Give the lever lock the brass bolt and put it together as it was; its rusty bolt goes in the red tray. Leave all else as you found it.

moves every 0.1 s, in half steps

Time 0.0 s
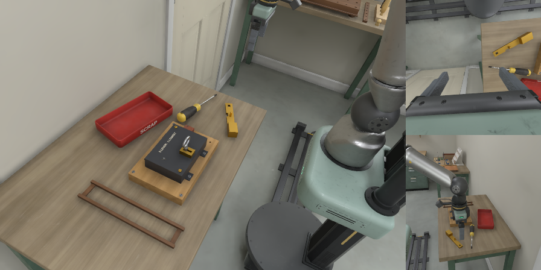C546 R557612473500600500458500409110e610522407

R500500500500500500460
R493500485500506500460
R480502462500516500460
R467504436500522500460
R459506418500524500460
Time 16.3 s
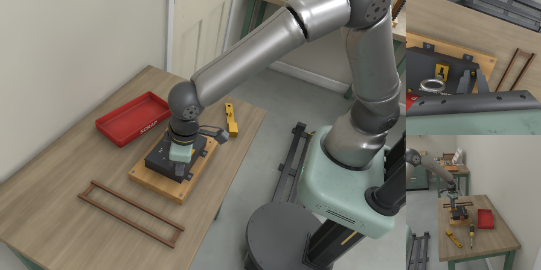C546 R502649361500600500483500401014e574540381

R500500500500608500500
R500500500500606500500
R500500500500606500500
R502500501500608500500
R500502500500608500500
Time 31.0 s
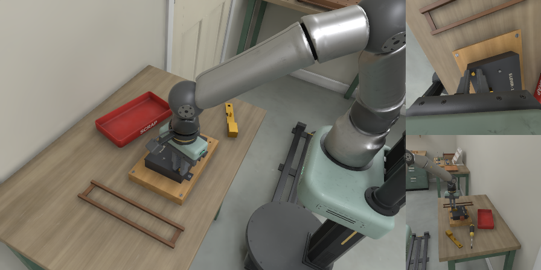C546 R502649361500600500428500570014e578542364

R500500500500560500500
R500500500502522501500
hold
R500500500500498500500
hold
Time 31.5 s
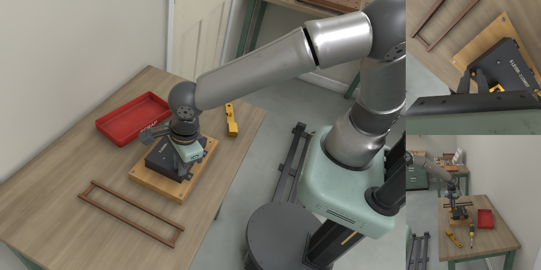C546 R502649361500600500450500586014e579543361

hold
R500500500500500500486
R500500500
hold
hold
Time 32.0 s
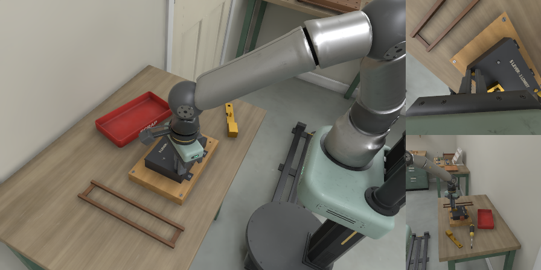C546 R502649361500600500449500586008e579543361

R500500500500492500500
R500500500500458500500
R500500500500420500500
R500500500500402500500
R500500500500400500500
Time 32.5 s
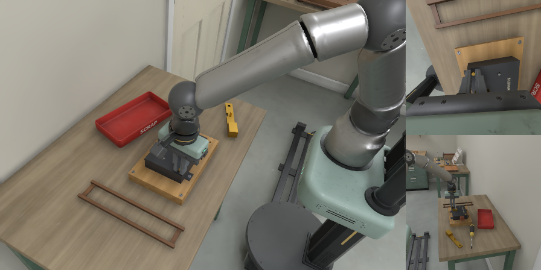C546 R502649361500600500409500542008e578542366

R500500500500400500500
R500500500500400500500
R500500500500400500500
R500500500500400500500e494496523
R500500500498400499500
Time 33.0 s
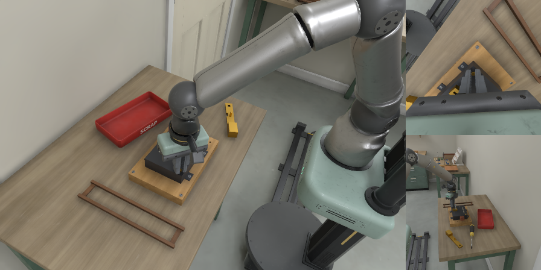C546 R502649361500600500414500449008e576540373

R500500500500400500500
R500500500500400500500
R500500500500400500500
R500500500500400500500
R500500500500400500500
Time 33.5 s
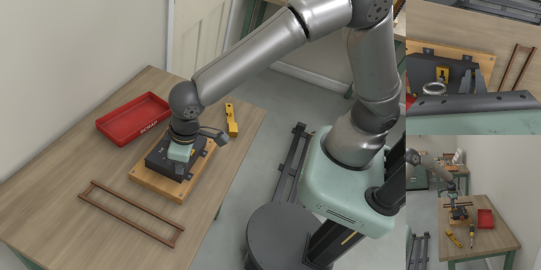C546 R502649361500600500492500400008e574539381

R500500500500400500500
R500500500500400500500
R500500500500400500500
R500500500500400500500
R500500500500400500500
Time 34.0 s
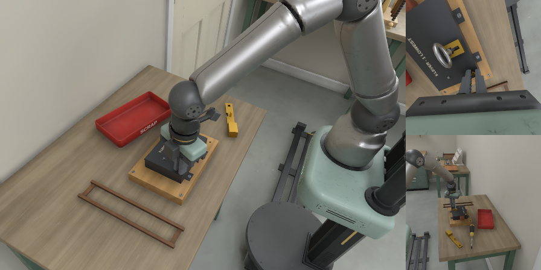C546 R502649361500600500571500429008e572540389

R500500500500400500500
R500500500500400500500
R500500500500400500500
R500500500500400500500
R500500500500408500500
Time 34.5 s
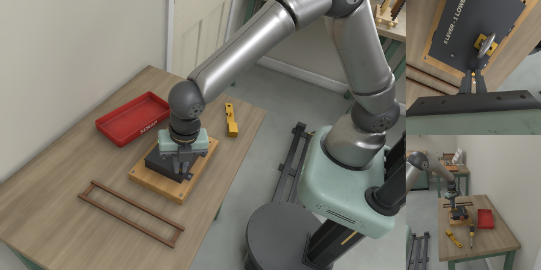C546 R502649361500600500596500526008e569541397

R500498500500442500500
R500496500
R500496500
hold
hold
R500486500500504500500
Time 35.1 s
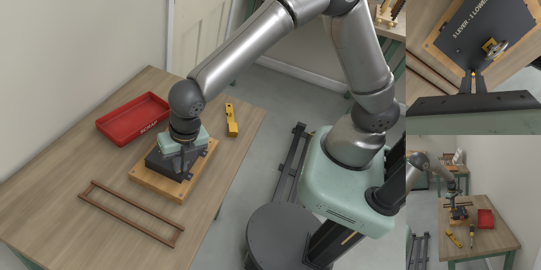C546 R502648361500600500591500542008e569542399

R502468501500512500500
R504444505500522500500
R508428513500530500500
R523434538500534500500
R537454562500534500500
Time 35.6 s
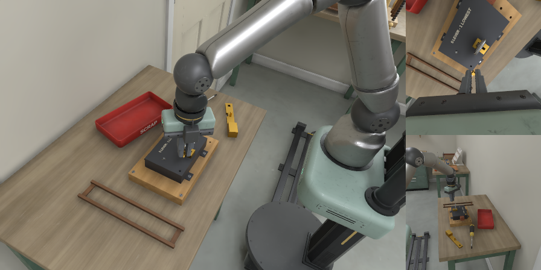C546 R504634365499600500598501521008e578535400

R546478578500534500500
R548496582501534498500
R546516581499532497500
R547532576498532499500
R542548570500534500500
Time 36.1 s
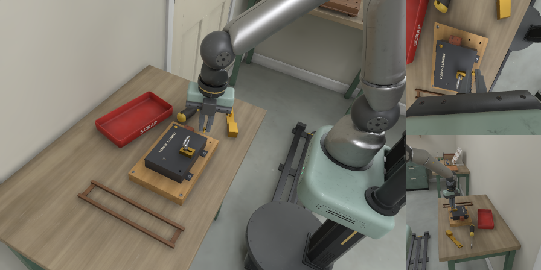C546 R517634387500600499599500489008e592527404

R535562558503534499500
R525576541501534498500
R515578527500532500500
R508560513500524500500
R503538502500516500500
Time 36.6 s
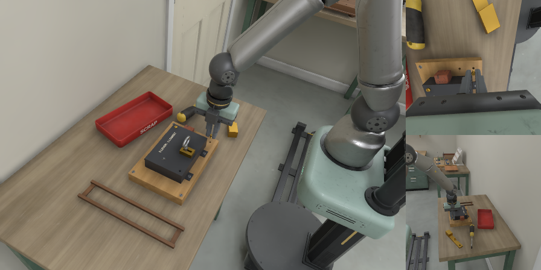C546 R523653397500600500592500460008e587530407

R500518500
R498506499
hold
hold
R500502500
R500506500
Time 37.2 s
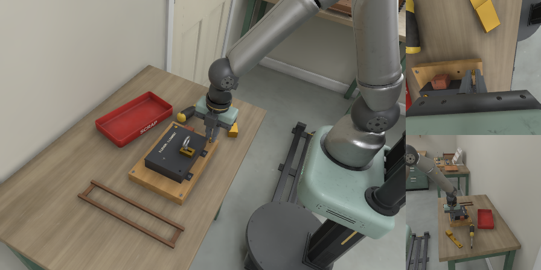C546 R523655397500600500590500457008e585531407

hold
hold
R500500500
hold
R500502500
R500508500
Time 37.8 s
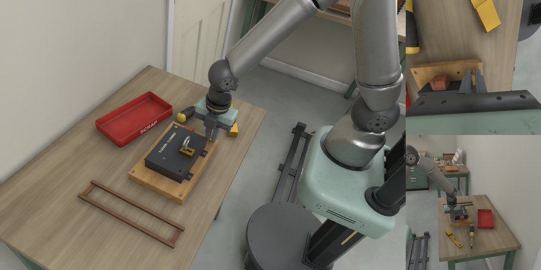C546 R523656397500600500590500457008e584531407

R500512500
R499510502
R500506500
hold
R500502500
hold
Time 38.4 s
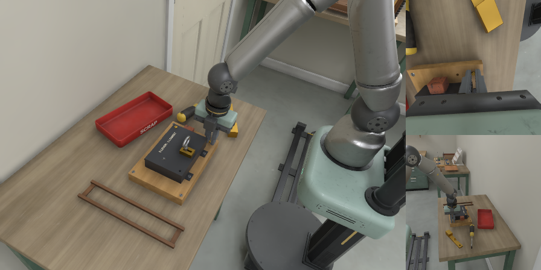C546 R523659397500600500590500457008e583532407

hold
R500500500502500501510
R500500500502500501505
R500500500500500500500
hold
hold
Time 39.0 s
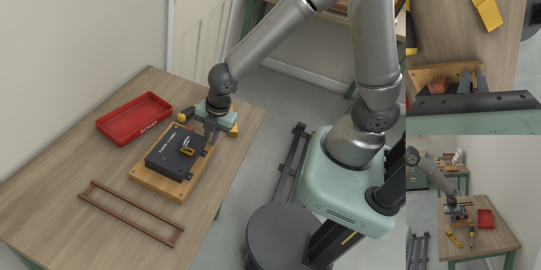C546 R523659397500600500590500457013e583532407

hold
R498468499500502500500
R490440500500506500500
R459436506500512500503
R424450511500518500500e482510495
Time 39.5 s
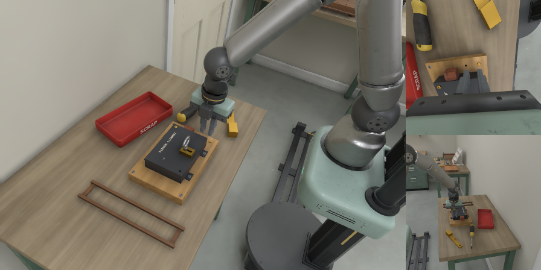C546 R517647398500600500587500451016e587530406

R403470513500522500500
R402488512500522500500
R420512510500518500500
R449524506500514500500
R475518505
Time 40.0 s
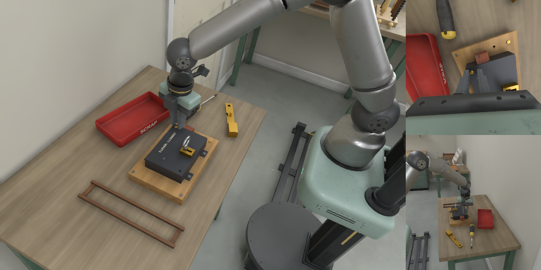C546 R497648401500600500578500437016e573539407

hold
hold
hold
R501502498499546502500
R501502498499594502500
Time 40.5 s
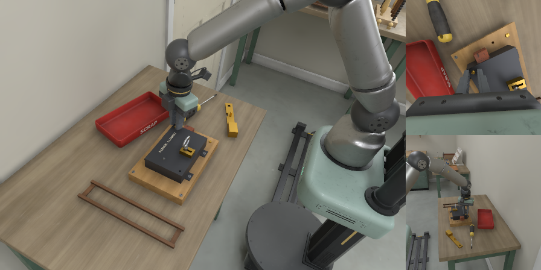C546 R496648401499600500560500420016e572540406

R500502500500608500500
R500502500500608500500
R500502500500608500500
R500502500498608499500
R500504500498610499500
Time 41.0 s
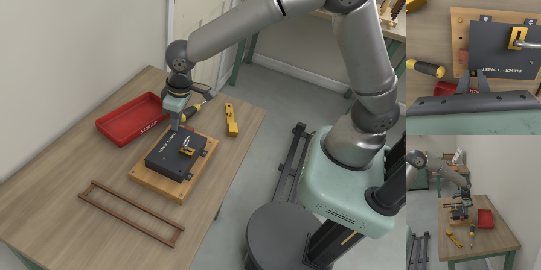C546 R496649401500600499461499408016e572540397

R500502500500610500500
R500502500500608500500
R500502500500608500500
R500502500500608500500
R500502500500608500500
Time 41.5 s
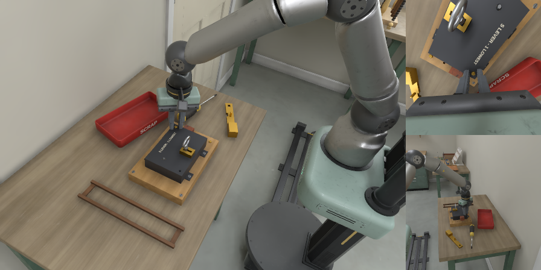C546 R496649401500600500401500487016e571540389

R500502500500608500500
R500502500500600500500
R500502500500562500500
R500502500500522500500
R500500500
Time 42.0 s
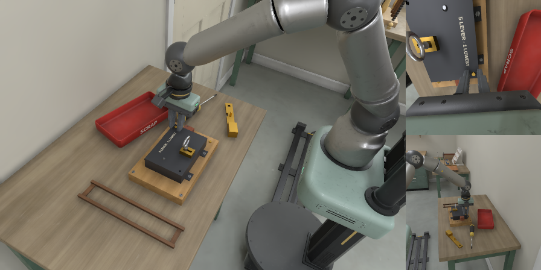C546 R496650400500600500411500545016e570542383

hold
R500500500500498500484
R500500500
hold
hold
R500500500500494500500
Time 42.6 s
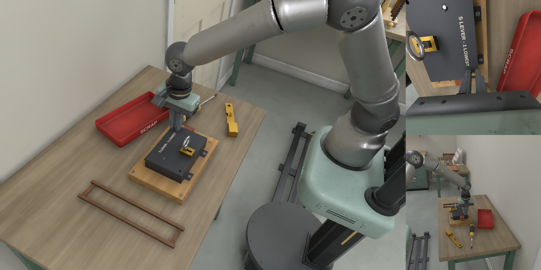C546 R496650401500600500410500544008e570542383

R502500501500456500500
R502500501500414500500
R502500501500396500500
R502500501501394498500
R500500500501394498500
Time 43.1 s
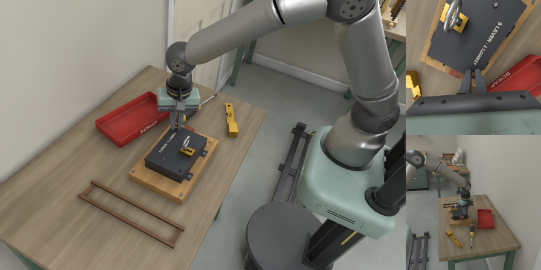C546 R496650401500600500404500472008e571541390

R500500500500394500500
R499500502500394500500
R499500502500394500500
R499500502500394500500
R500500500500394500500
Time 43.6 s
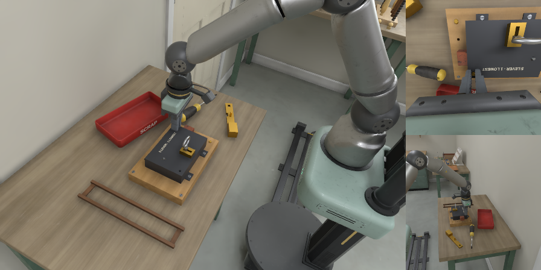C546 R496650401500600500473500404008e571540398

R500500500500394500500e501500523
R500500500500394500500
R500500500500394500500
R498500499500394500500
R498500499500394500500
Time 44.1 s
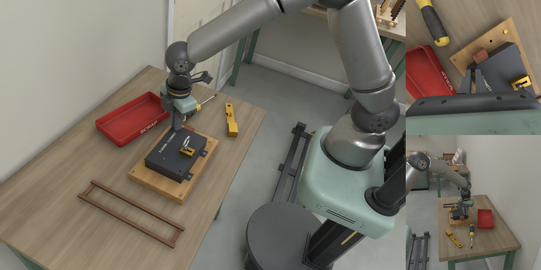C546 R496649401500600500568500427008e571540406

R498500499500394500500
R500500500499394502500
R500500500499394502500
R501500498500394500500
R501500498500394500500
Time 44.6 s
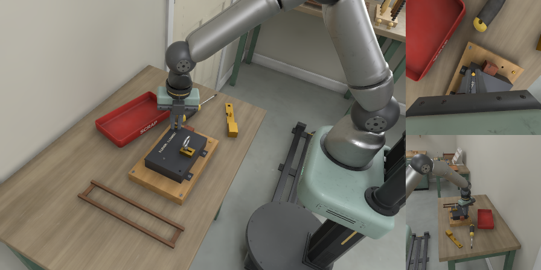C546 R496649401499600500600501510008e571542415

R501500498500394500500
R501500498500394500500
R501500498500394500500
R501500498500400500510
R501500498498438499506
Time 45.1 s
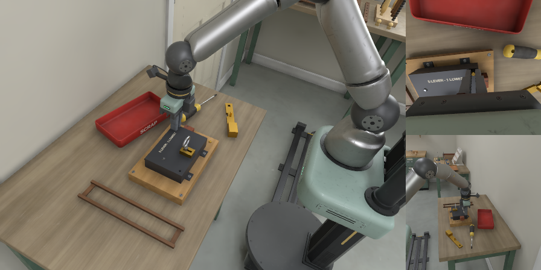C546 R496649401499600500536500593015e571545424

hold
R499500502500498500500
R500498500500508500500
R500500500500546500500
R500500500500588500500
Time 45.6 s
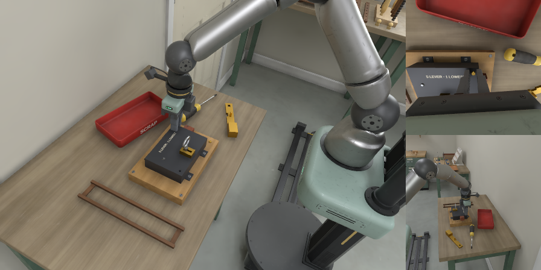C546 R496649401500600500542500591014e571545424

R500500500500604500500
R500500500500608500500
R500500500500608500500
R500500500500608500500
R500500500500608500500
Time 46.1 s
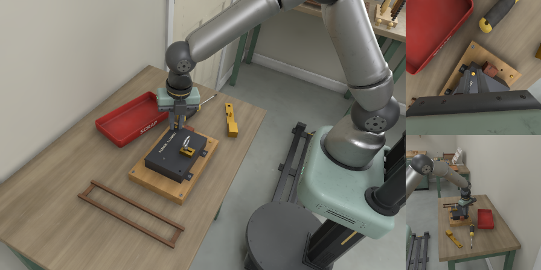C546 R496649401499600500599501512014e571542414

R500500500500606500500
R500500500498606499500
R500500500498606499500
R500500500500606500500
R500500500500608500500
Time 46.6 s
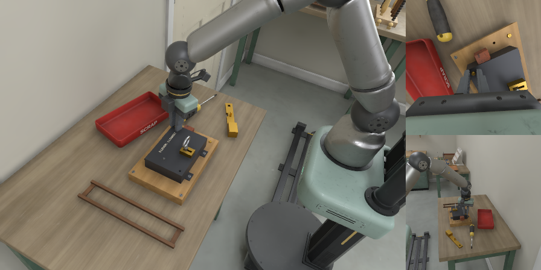C546 R496649401499600500562500421014e571540406

R502500501500608500500
R500500500501608498500
R500500500498606499500
R500500500500606500500
R500500500500606500500
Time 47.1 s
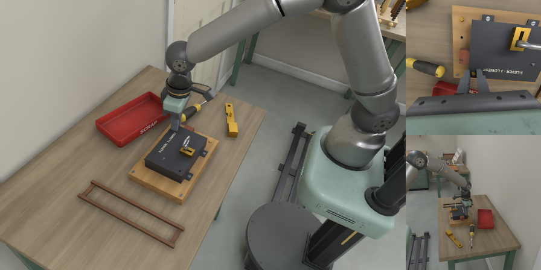C546 R496649401500600500464500407014e571540397

R499500497500608500500
R500500500500608500500
R500500500500606500500
R500502500500606500500e496506463
R500500500500608500500
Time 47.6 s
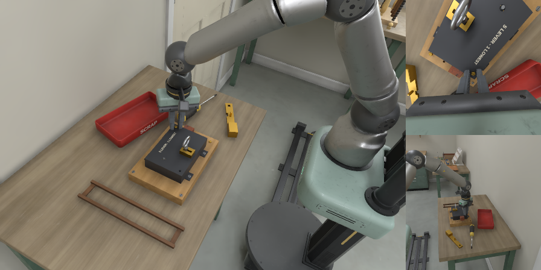C546 R496649401500600500402500482014e571541388

R500500500500608500500
R499500502500606500500
R500500500500606500500
R501500498500606500500
R500500500500608500500
